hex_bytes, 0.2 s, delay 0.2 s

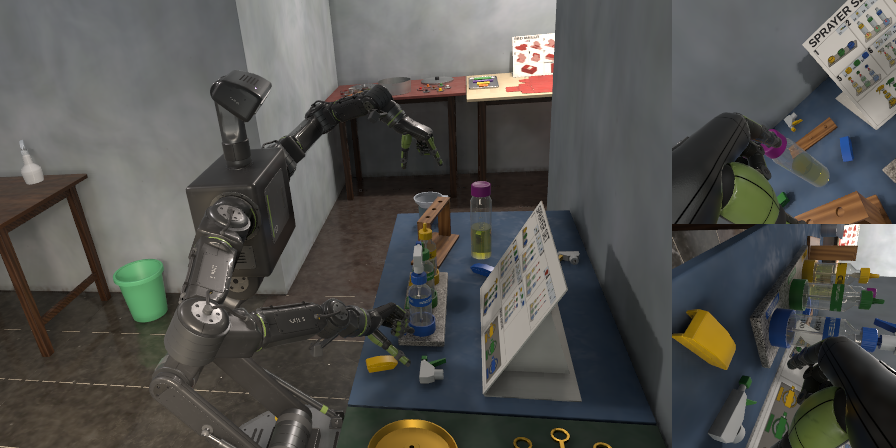R 73 767 1016, 75 65 -15, 20 0 98, 68, tips 15 -10 124, 15 103 124, 6 43 74, -10 40 66, -22 40 59. L 187 523 1520, 10 99 -4, -93 10 36, 64, tips 15 7 125, 15 -100 125, 6 -44 74, -10 -40 66, -22 -39 59. Base. Camera 1642, -5 41 91, 99 11 0

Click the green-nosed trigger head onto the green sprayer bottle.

85A8008BC8228148004BD8008008008008008008008008008008008008008008008008047FE800800800572800800800800800800800800800800800800800800800800800800
